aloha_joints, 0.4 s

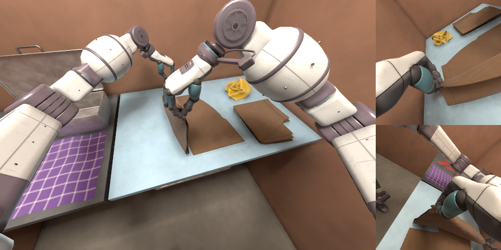R joints 95 34 -54 121 100 -84 -20, 514 35 1119, 0 1 -100, -24 97 1, 0, tips 19 54 151, 25 71 154, 6 68 153. L joints 99 33 -60 67 88 -72 -34, 910 161 1010, 0 1 -100, -48 88 1, 0, tips 18 -58 149, 29 -65 153, 5 -70 155. Torso joints 451. Base. Head 3 49. Camera 209 4 1405, 66 3 -75, 5 -100 0
[1.730, 0.572, -1.045, 1.170, 1.540, -1.257, -0.600, 0.00, 0.018, -0.058, 0.149, 0.029, -0.065, 0.153, 0.005, -0.070, 0.155, 1.663, 0.586, -0.944, 2.105, 1.750, -1.461, -0.355, 0.00, 0.019, 0.054, 0.151, 0.025, 0.071, 0.154, 0.006, 0.068, 0.153, 0.451, 0.000, 0.000, 0.000, 0.048, 0.851]

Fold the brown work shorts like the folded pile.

[1.745, 0.514, -1.062, 1.127, 1.510, -1.262, -0.585, 0.00, 0.026, -0.084, 0.135, 0.029, -0.045, 0.143, 0.007, -0.056, 0.148, 1.587, 0.689, -0.870, 2.092, 1.822, -1.446, -0.487, 0.00, 0.026, 0.085, 0.136, 0.029, 0.046, 0.143, 0.007, 0.057, 0.148, 0.451, 0.000, 0.000, 0.000, 0.048, 0.851]
